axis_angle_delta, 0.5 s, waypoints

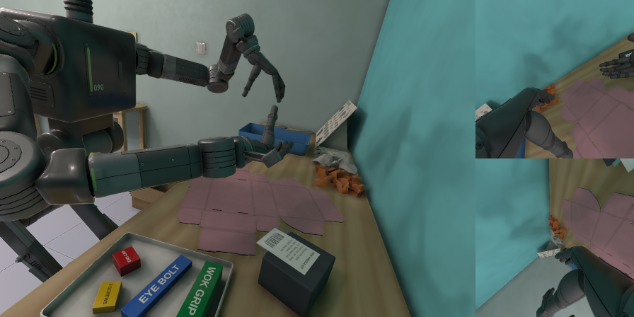R 599 -35 288, 26 79 56, 44 42 -79, 96, tips 15 -12 123, 21 106 124, 4 106 125, -13 107 122, -28 104 102. L 514 184 337, 0 0 -100, -100 0 0, 96, tips 15 12 123, 21 -106 124, 4 -106 125, -13 -107 122, -28 -104 102. Base. Camera 595 -620 423, -15 92 -37, 97 21 12

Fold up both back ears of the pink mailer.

right position: 7.0 -7.4 -11.2; rotation: 0.64 0.72 -0.29 81.2; thumb: 0.0 0.0 0.0
left position: 0.0 0.0 0.0
base: 0.0 0.0 0.0
